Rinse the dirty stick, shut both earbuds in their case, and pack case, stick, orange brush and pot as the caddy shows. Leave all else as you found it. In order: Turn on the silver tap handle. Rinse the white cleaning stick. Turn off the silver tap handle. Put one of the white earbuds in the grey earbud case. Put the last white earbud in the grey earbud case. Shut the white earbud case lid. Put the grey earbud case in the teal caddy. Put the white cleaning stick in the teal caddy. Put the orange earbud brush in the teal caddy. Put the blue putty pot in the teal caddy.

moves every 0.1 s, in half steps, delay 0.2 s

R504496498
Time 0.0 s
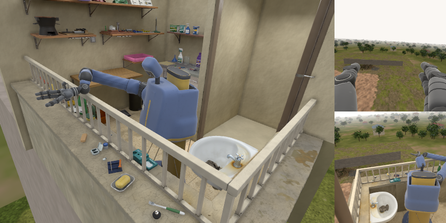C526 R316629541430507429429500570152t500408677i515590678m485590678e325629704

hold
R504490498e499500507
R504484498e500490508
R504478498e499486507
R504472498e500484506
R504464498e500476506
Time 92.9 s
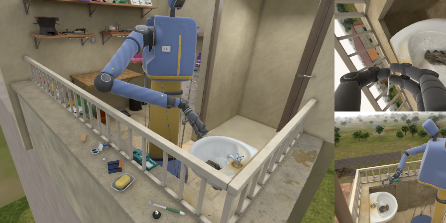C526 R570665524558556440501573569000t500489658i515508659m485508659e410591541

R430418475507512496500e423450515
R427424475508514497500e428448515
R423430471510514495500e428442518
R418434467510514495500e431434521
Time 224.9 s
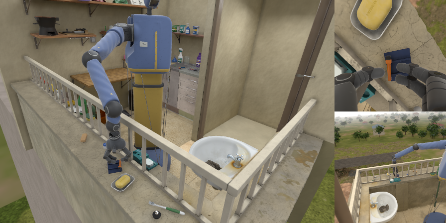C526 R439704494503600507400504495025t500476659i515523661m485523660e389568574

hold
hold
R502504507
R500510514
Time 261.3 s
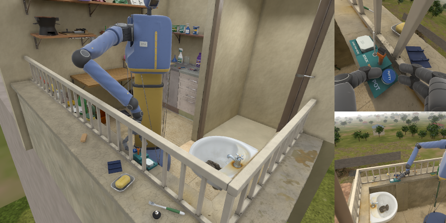C526 R458706522500570428402485486038t500469658i515529660m485529660e371567578

hold
hold
R501496501t500496502
hold
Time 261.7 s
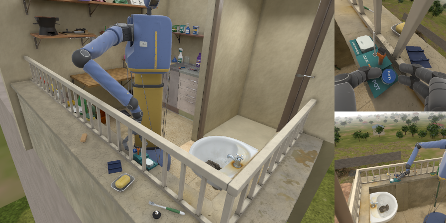C526 R458706522500570428402485486038t500469658i515529660m485529660e371567578

R503494500
R504488501
R504480504
R505472510t500503500
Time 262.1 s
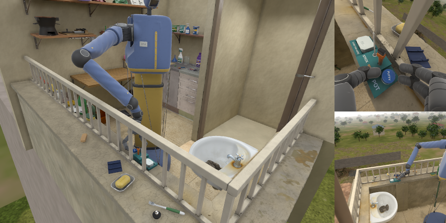C526 R458705522500570428402485486041t500465659i515529660m485529660e370567578

R506464517t500504499
R506458525
R514454535
R523450543
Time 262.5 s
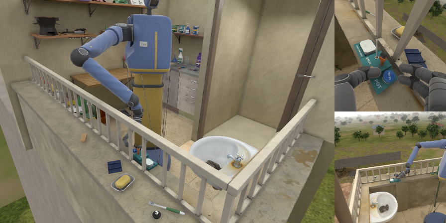C526 R460696526500570428402485486038t500469659i515529660m485530660e368565578

R530450550
R534452554
R533456550
R528464540
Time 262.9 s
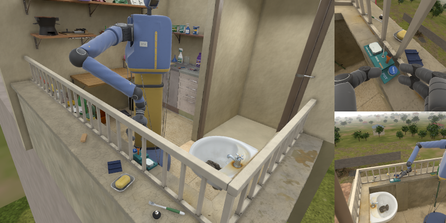C526 R465687535500570428402485485038t500469659i515529660m485530660e367568579

R519478526
R510490512
hold
hold
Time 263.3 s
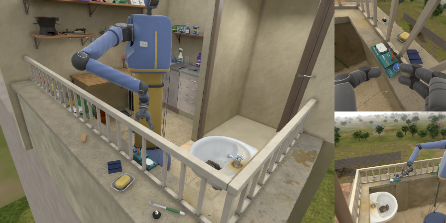C526 R469683541500570428402485486038t500469659i515529660m485530660e369572580

hold
hold
hold
hold
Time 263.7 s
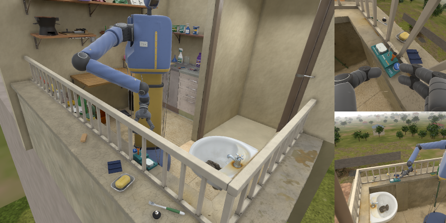C526 R469683541500570428402485486038t500469659i515529660m485530660e369572580

R503496506
hold
hold
hold
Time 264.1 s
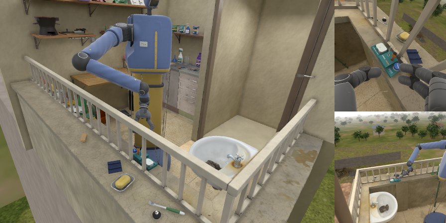C526 R469683541500570428402485486038t500469659i515529660m485530660e369573580

hold
hold
hold
hold
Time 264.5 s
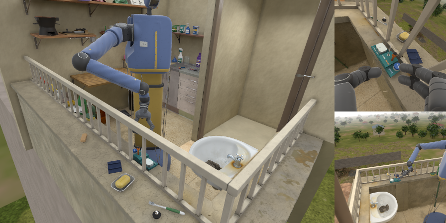C526 R469683541500570428402485486038t500469659i515529660m485530660e369573580

hold
hold
hold
hold
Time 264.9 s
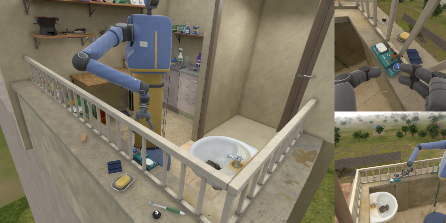C526 R469683541500570428402485486038t500469659i515529660m485530660e369573580

hold
hold
hold
hold
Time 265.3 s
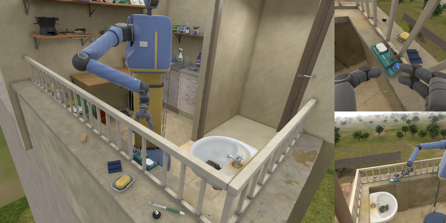C526 R469683541500570428402485486038t500469659i515529660m485530660e369573580

hold
hold
hold
hold
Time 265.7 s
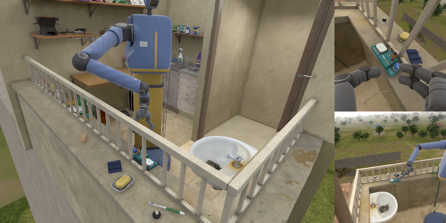C526 R469683541500570428402485486038t500469659i515529660m485530660e369573580

done
